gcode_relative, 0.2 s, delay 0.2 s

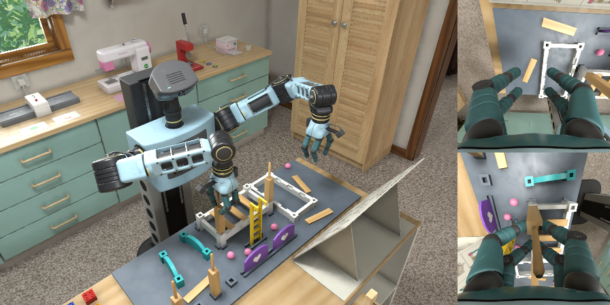R 439 -95 175, -4 0 -100, -100 2 4, 15, tips 19 -15 130, 19 16 131, -19 5 131, -19 -5 131. L 485 297 201, 0 0 -100, 3 -100 0, 39, tips 19 28 131, 19 -27 131, -19 -27 131, -19 27 131. Base. Camera 1069 -591 923, -63 53 -57, 66 75 -4

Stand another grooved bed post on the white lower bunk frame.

T1 G91 G1 X-0.1 Y0.3 Z-2.8 A0.0 B0.0 C0.0 S0.5
